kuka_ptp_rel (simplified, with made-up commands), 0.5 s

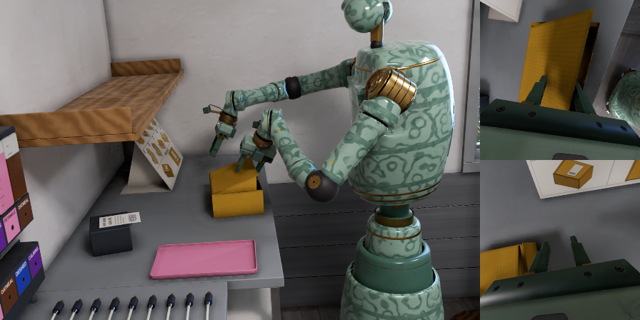R joints 79 35 -78 86 81 -82 65, 629 -175 126, 46 9 -88, 20 -98 0, 40. L joints 42 13 -46 113 63 -117 12, 488 26 114, 46 -26 -85, -89 -18 -43, 49. Torso joints 334. Base. Camera 329 1629 648, 11 -95 -29, -99 -9 -6

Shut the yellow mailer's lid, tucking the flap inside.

R: PTP_REL {A1 0.02, A2 0.14, A3 -0.01, A4 0.32, A5 -0.02, A6 -0.10, A7 0.21}
L: PTP_REL {A1 2.15, A2 -1.03, A3 2.32, A4 -6.79, A5 18.39, A6 -6.78, A7 6.86}
L: GRIP(76.0)
